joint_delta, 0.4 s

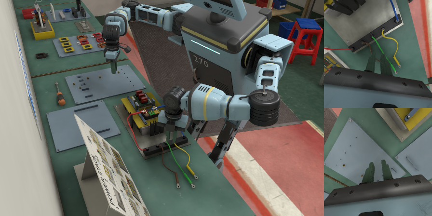R joints 117 79 -94 121 90 -89 -90, 397 -388 145, -1 -1 -100, 74 67 -1, 22. L joints 116 36 -101 105 -92 79 101, 478 148 96, 1 -1 -100, -52 85 -1, 15. Torso joints 430. Base. Camera 1088 751 911, -53 -59 -61, -76 65 3

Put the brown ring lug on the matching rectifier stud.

R501500501500501498500500 L487575489399502481526500 T499 B500500500
